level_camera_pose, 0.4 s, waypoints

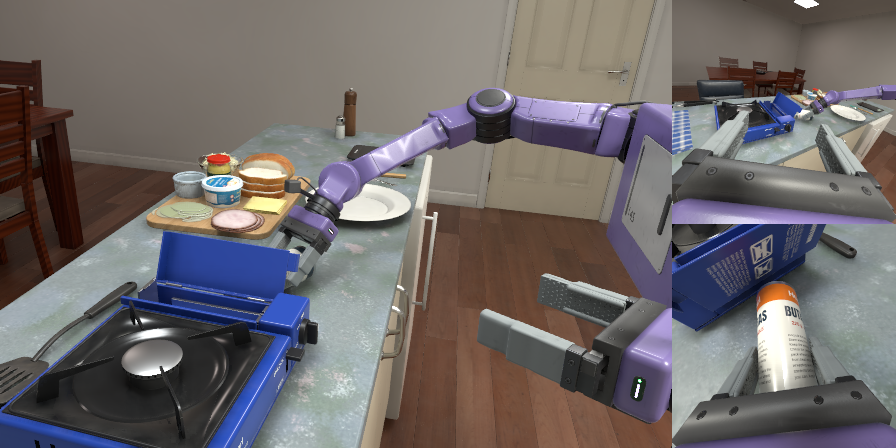R -80 486 904, -52 67 -53, -72 0 70, 68. L 176 249 409, -69 7 72, 72 3 69, 94. Camera 522, 2 39 92, 100 -5 0
R480621476448567447428500570068 L544562352431507572572503569094

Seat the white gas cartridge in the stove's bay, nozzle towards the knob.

R491617485469567433409500542058
